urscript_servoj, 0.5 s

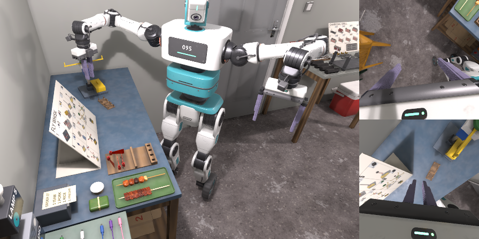R joints 52 101 -45 112 -81 95 107, 317 -496 244, 0 -1 -100, -100 5 0, 21. L joints 6 109 6 104 111 -97 16, 351 472 325, 0 0 -100, 0 -100 0, 128. Torso joints 395. Base. Camera 1170 453 871, -72 -33 -60, -45 89 5
servoj([0.9136, 1.7599, -0.7929, 1.9557, -1.4206, 1.6530, 1.8654]) # right
rq_move(213) # right
servoj([0.0999, 1.8987, 0.1068, 1.8206, 1.9406, -1.6846, 0.2738]) # left
rq_move(0) # left
set_torso([0.395])
set_base([0.000, 0.000, 0.0000])

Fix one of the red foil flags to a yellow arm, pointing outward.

servoj([0.9105, 1.3321, -0.7588, 1.9435, -1.6468, 1.7785, 1.9630]) # right
servoj([0.1022, 1.8975, 0.1055, 1.8203, 1.9404, -1.6857, 0.2733]) # left
set_base([0.000, 0.000, -0.0001])
